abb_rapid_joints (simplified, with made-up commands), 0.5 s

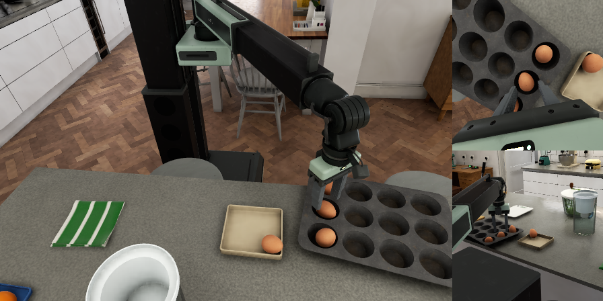R joints 61 368 0 -90 -8, 485 -773 983, 0 0 -100, -79 -61 -1, 52. Torso joints 739. Camera 347 -1276 1571, -16 74 -65, 99 16 -7
MoveAbsJ [60.7,367.7,0.3,-90.1,-8.2], v10, fine, tool0;
g_MoveTo 52.2;
Set_torso [739.0];

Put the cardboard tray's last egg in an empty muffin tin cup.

Set_torso [756.2];
